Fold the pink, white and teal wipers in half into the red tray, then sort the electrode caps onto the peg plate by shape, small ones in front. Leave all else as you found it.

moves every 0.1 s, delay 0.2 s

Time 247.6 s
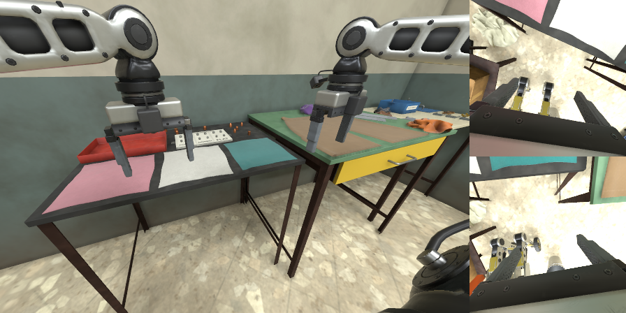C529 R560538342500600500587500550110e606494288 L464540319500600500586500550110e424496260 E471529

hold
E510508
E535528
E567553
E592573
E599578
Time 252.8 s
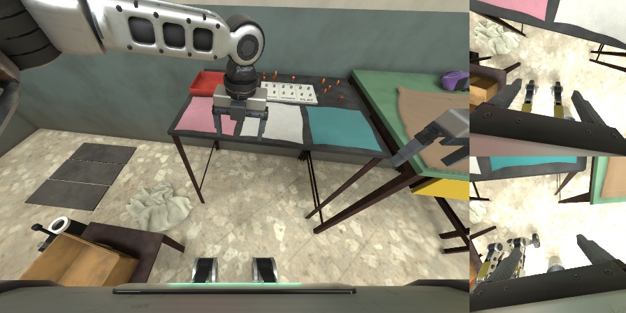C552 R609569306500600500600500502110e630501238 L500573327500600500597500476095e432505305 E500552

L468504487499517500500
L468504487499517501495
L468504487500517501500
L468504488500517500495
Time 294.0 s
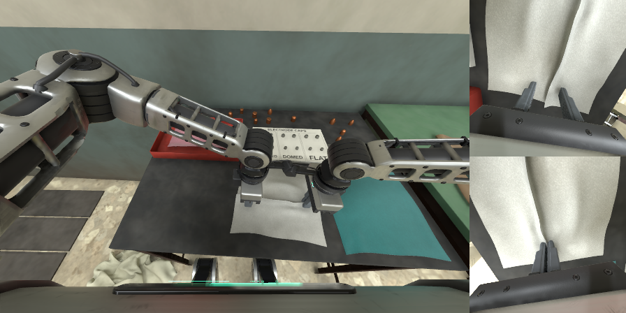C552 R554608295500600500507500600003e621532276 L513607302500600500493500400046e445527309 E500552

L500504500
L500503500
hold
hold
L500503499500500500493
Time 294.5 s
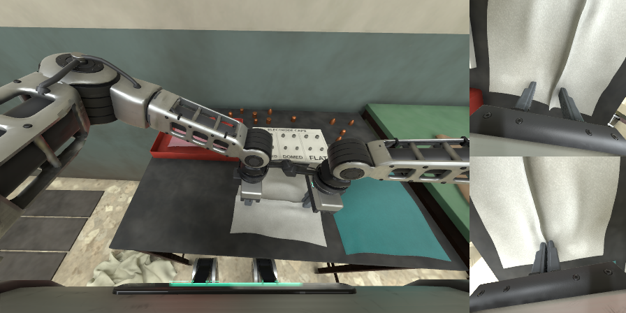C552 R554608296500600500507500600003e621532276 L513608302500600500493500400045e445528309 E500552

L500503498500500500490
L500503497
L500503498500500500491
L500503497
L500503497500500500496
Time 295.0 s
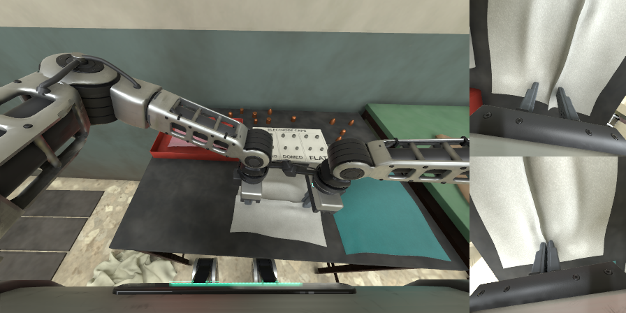C552 R554608296500600500507500600003e621532277 L513608301500600500492500400029e445528309 E500552

L500503497
L500503497
hold
hold
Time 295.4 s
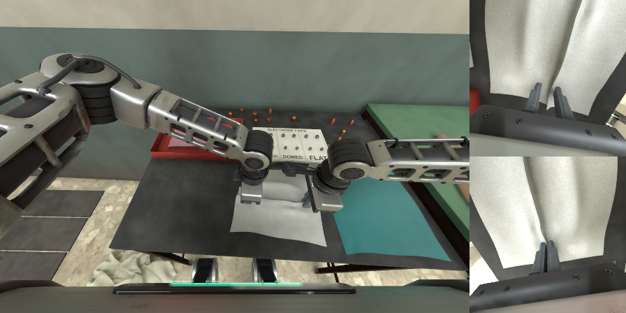C552 R554608295500600500507500600003e621532276 L513608300500600501493501400025e446528309 E500552

L500503498499500500493
L500503499499500500490
L500503501500500500493
hold
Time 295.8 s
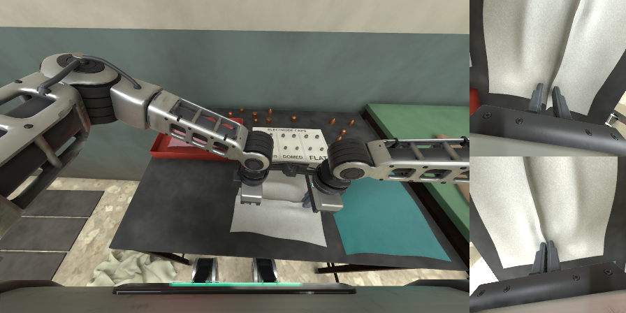C552 R554608296500600500507500600003e621532277 L513608300500600500492500400015e446528309 E500552

hold
L500503501500500500493
L500503501500500500493
hold
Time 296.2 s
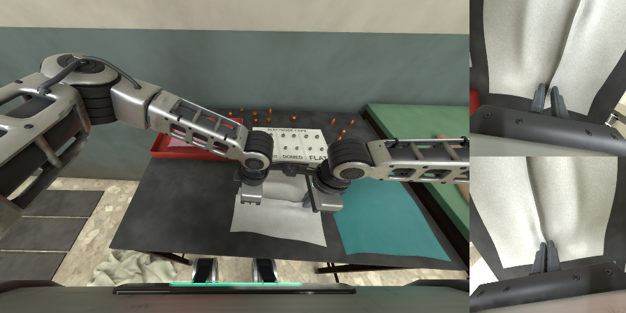C552 R554608296500600500507500600003e621532277 L513608300500600500492500400006e446528309 E500552

hold
hold
L500503503501500500490
hold
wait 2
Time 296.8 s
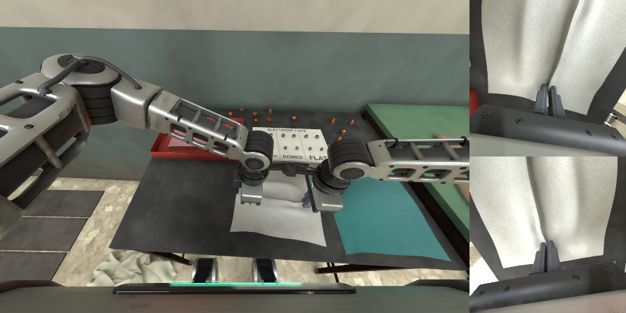C552 R554608296500600500507500600003e621532277 L513608300500600500492500400002e446528309 E500552

hold
L500500502
L500497501501500499533
L500496501
L500496502500500500540
L500497504500500501525
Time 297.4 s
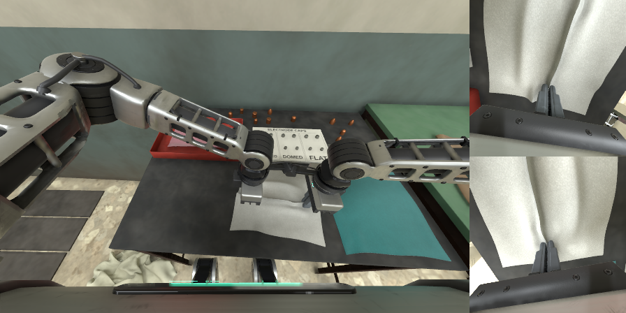C552 R554608295500600500507500600003e621532276 L513607300500600500492500400023e445527309 E500552

L500499505
L500502503
L500505501
L500506500
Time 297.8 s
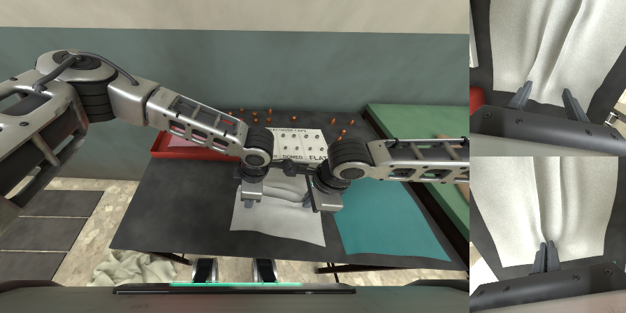C552 R554608295500600500507500600003e621532276 L513606302500600501492501400060e445527309 E500552

L500505500500500500506
hold
L500503500499500500507
L500503499
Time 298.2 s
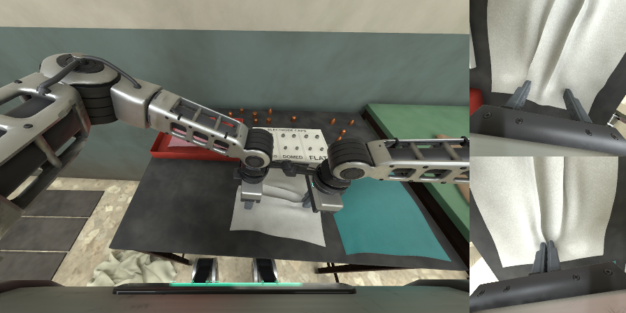C552 R554608296500600500507500600003e621532277 L513608302500600501492501400065e446528309 E500552

L500503500500500499507
L500503499
L500503500499500500508
L500503499
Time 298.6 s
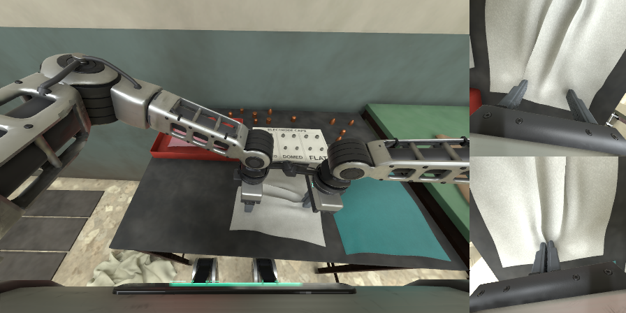C552 R554608296500600500507500600003e621532277 L513608301500600501492501400078e445528309 E500552

L500503499499500500507
hold
L500503500500500500507
L500503499
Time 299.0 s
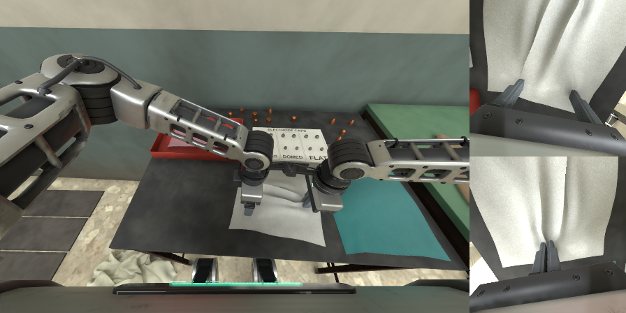C552 R554608296500600500507500600003e621532277 L513608300500600501492501400091e446528309 E500552

L499503500499500500507
L499503499
L499503499
L500503499
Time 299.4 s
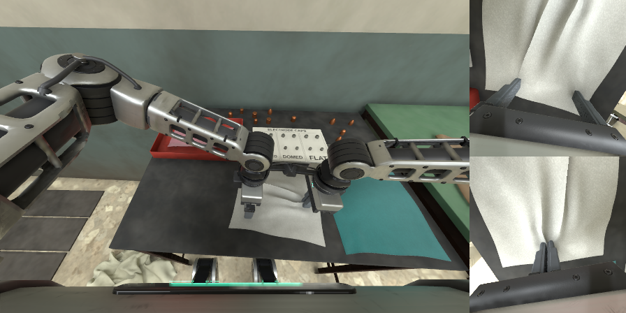C552 R554608296500600500507500600003e621532277 L513608300500600501492501400103e445528309 E500552

hold
hold
L499498499
L499494501499500500490e500494500
L500492511499500500476e500493500
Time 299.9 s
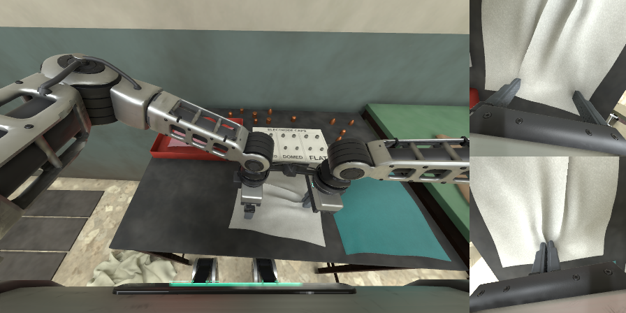C552 R554608295500600500507500600003e621532276 L513607299500600500492500400102e445528309 E500552

L502494522500500500462
L502497529
L501500530
L500505520
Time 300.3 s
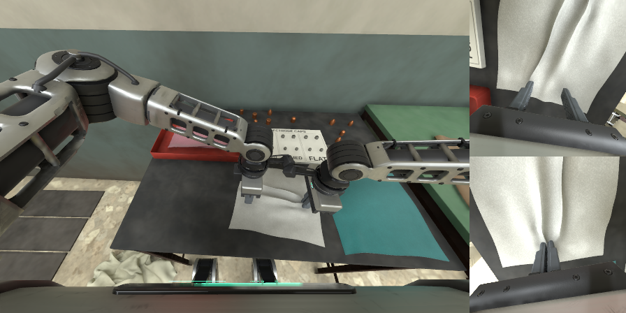C552 R554609295500600500507500600003e621533277 L513606307500600500492500400055e445527309 E500552

L500508508
L501508502
L501506501
L500504500
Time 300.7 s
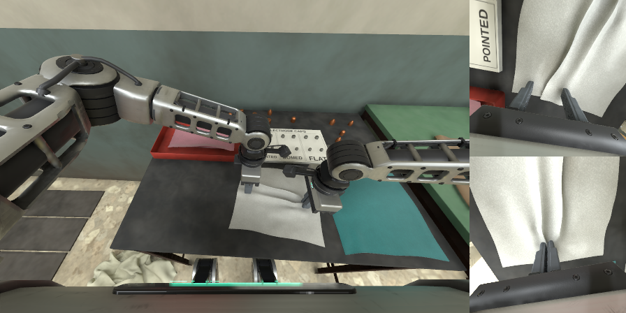C552 R554609295500600500507500600003e621533277 L513608312500600500492500400055e445529309 E500552

hold
hold
L500502498500500500506
L500502497500500500513
L499502495
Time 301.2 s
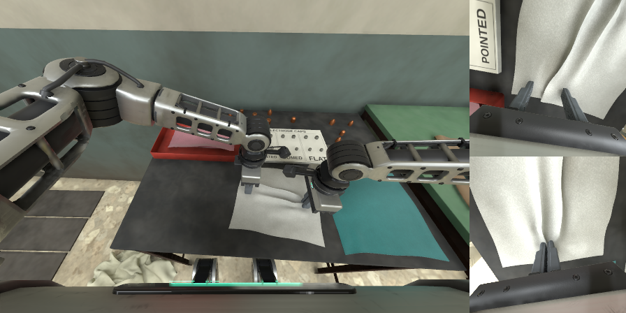C552 R554609295500600500507500600003e621533277 L513609313500600500492500400057e445529309 E500552

L499502494500500500507
L499502494
L500502495499500500507
L500502495
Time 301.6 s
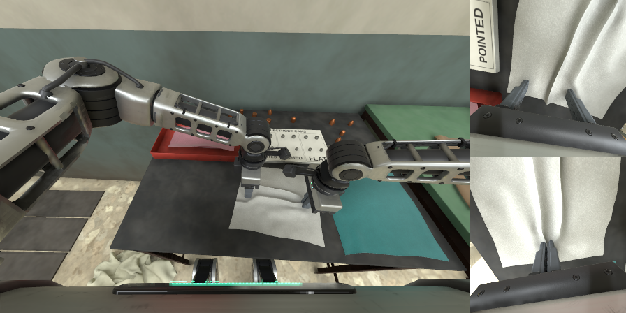C552 R554609295500600500507500600003e621533277 L513609311500600501492501400074e445529309 E500552

L500502495500500500507
L499502494
L499502494500500500507
L499502494
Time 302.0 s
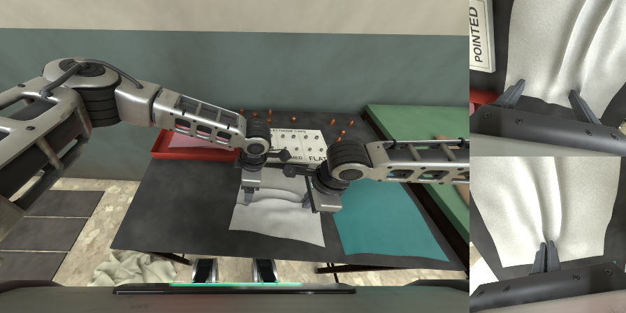C552 R554609295500600500507500600003e621533277 L513609310500600501492501400087e445529309 E500552

L500502494500500500508
L500502494
L499502494
hold
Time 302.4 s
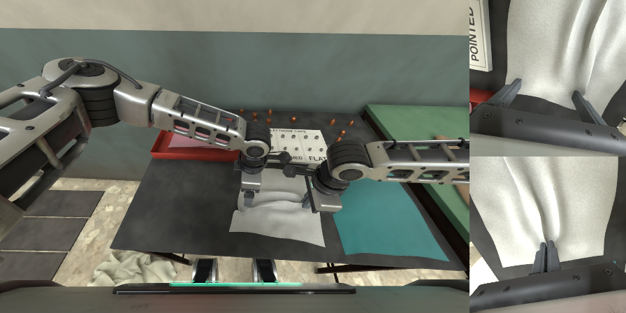C552 R554609295500600500507500600003e621533277 L513609308500600501492501400101e445529309 E500552

hold
hold
L500499498
L500494498
L500487497
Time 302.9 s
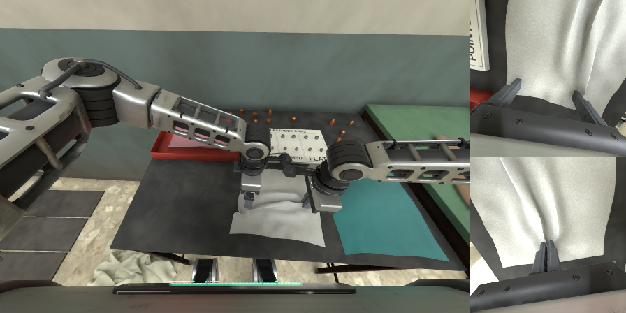C552 R554609295500600500507500600003e621533277 L513609307500600500492500400101e445529309 E500552

L499483495500500500485
L499486484
L499492472500500500482
L499497464e506497500
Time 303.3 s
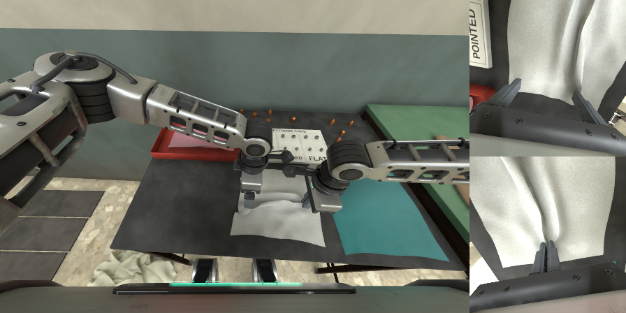C552 R554609295500600500507500600003e621533277 L513603304500600500492500400086e444526309 E500552

L499500463500500500494e509498500
L498506471e507502500
L499511481
L500513491
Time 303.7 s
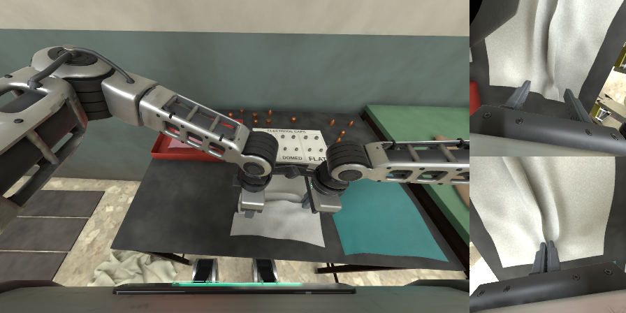C552 R554609296500600500507500600003e621533277 L512603290500600501492501400066e446526309 E500552

L500513497
L500510500
L500507500
L500505500
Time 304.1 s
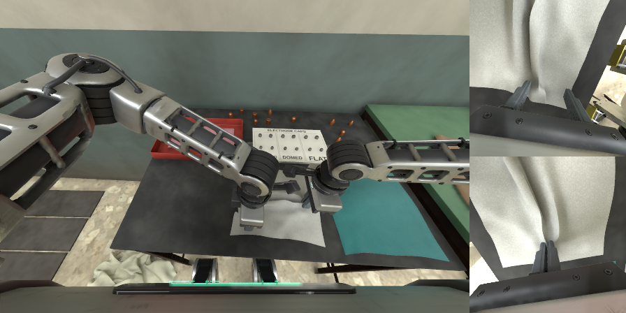C552 R554609295500600500507500600003e621533277 L512608287500600500492501400066e448529309 E500552

L500503500500500500506
L500502499
L499502496500500500507
L499502495
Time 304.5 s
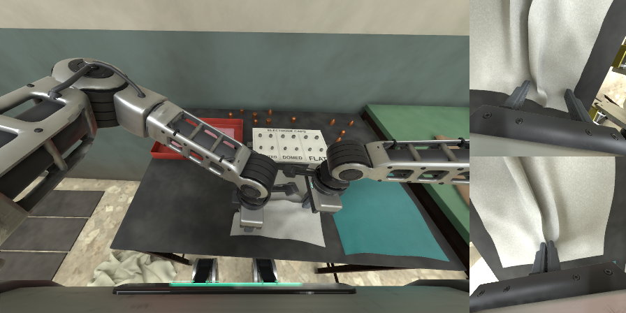C552 R554609295500600500507500600003e621533277 L512609287500600501492501400071e448529309 E500552

L499502495500500501507
L500502494
L500502494500500500506
L500502494
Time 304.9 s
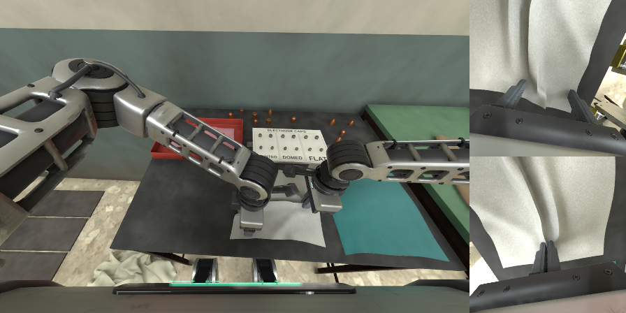C552 R554609295500600500507500600003e621533277 L512609286500600501493501400083e448530309 E500552

L499502495500500500507
L499502495
L499502495500500500507
L499502495
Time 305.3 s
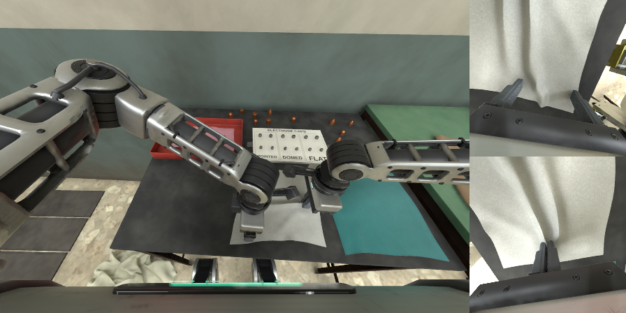C552 R554609295500600500507500600003e621533277 L512609284500600500493500400095e449530309 E500552

L499502494500501500507
L499502494
L500502495
L500502496
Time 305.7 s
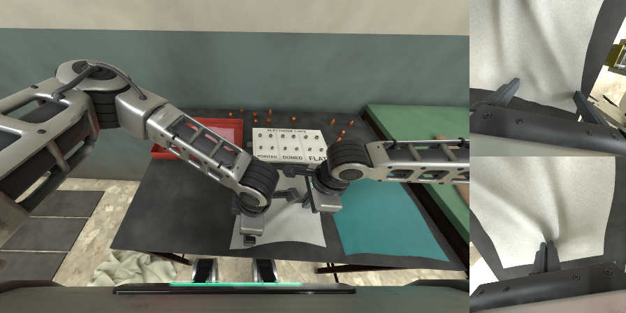C552 R554609295500600500507500600003e621533277 L512609283500600500492500400107e449530309 E500552

hold
hold
hold
L500500499
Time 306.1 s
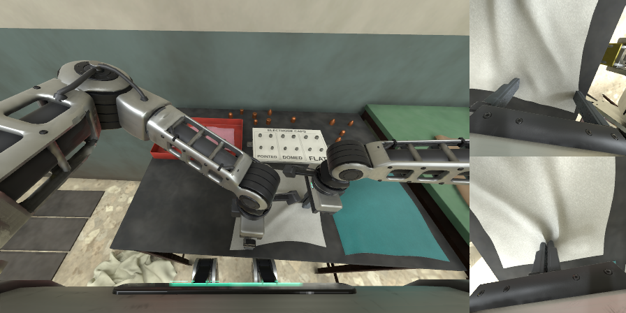C552 R554609295500600500507500600003e621533277 L512609282500600500492500400107e449530309 E500552

L500497499
L500492501
L500489504500500500473
L500491511
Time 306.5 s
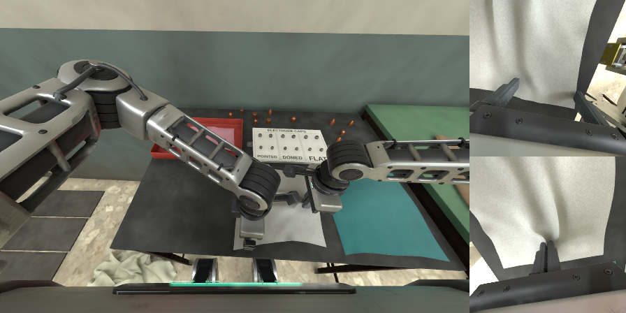C552 R554609295500600500507500600003e621533277 L512607282500600500492500400108e449529309 E500552

L501495519500500500460
L501498525500499500469
L501500526500499500468
L501502523500500500500
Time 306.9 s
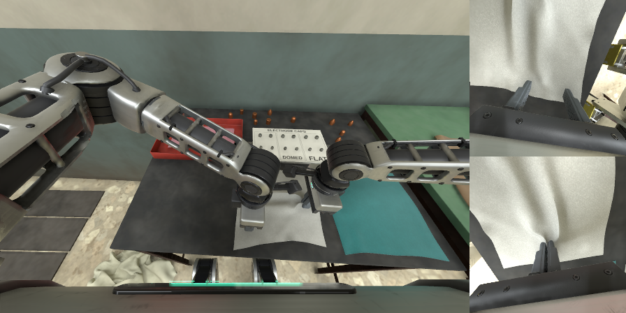C552 R554609295500600500507500600003e621533277 L512605289500600500493500400050e446527309 E500552

L501504519
L501507511e501500500
L500509504
L500508500
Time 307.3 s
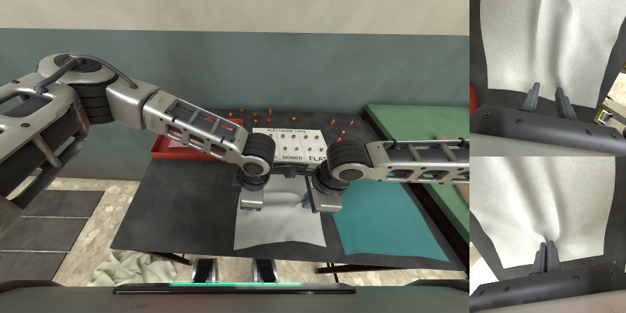C552 R554609295500600500507500600003e621533277 L513607297500600500493500400031e445528309 E500552

L500506500
L501504500
hold
L500502500
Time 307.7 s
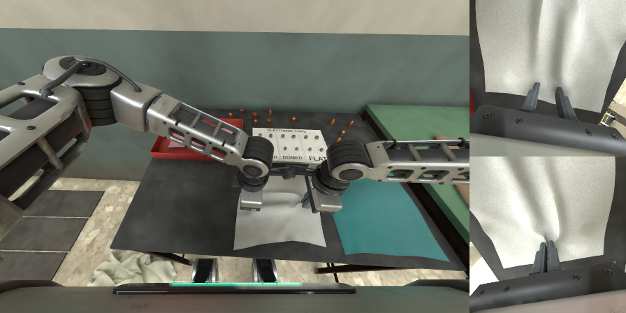C552 R554609295500600500507500600003e621533277 L512609297500600500493500400031e446529309 E500552

hold
hold
L500502500500500500492
hold
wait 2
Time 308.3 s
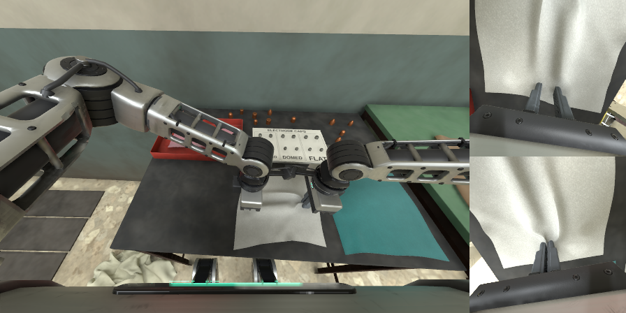C552 R554609295500600500507500600003e621533277 L512609297500600500493500400024e446529309 E500552

L500502500500500500495
hold
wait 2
L500502500500500500493
hold
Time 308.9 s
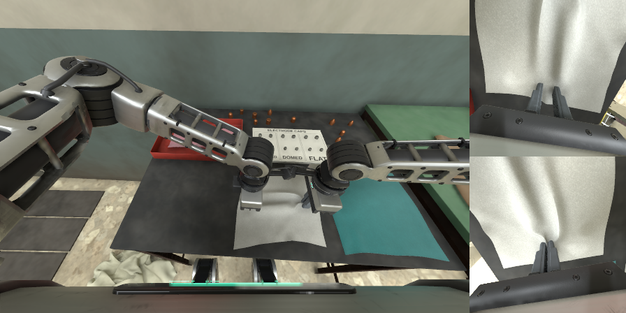C552 R554609295500600500507500600003e621533277 L512609297500600500493500400020e446529309 E500552

hold
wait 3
L500499499
L500497499500500500519
L498496500
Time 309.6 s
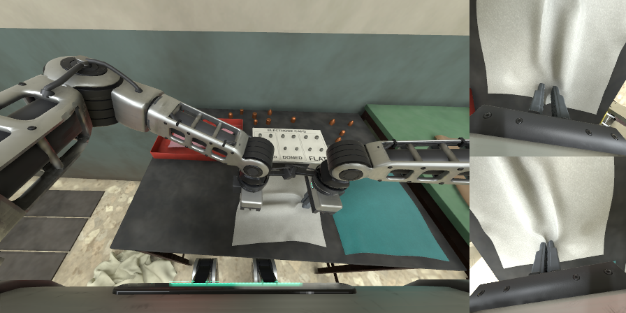C552 R554609295500600500507500600003e621533277 L513609297500600500493500400014e446529309 E500552

L496497501
L494498501
L494499500
hold
